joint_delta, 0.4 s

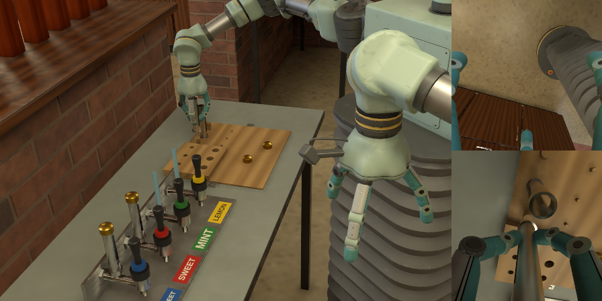R joints 76 97 -104 80 -103 73 24, 251 -695 94, 1 0 -100, -44 90 0, 16, tips 0 -15 146, 14 8 146, -14 8 146. L joints 102 48 -79 121 -118 129 -61, 399 213 354, 0 0 -100, 0 -100 0, 142, tips 0 82 147, 71 -41 147, -71 -41 147. Torso joints 460. Base. Camera 862 665 849, -40 -76 -51, -87 50 -6

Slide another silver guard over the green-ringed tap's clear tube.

R517478623632369666612485t500522487i473485480m526484481 L500499500499500500500500 B500500500
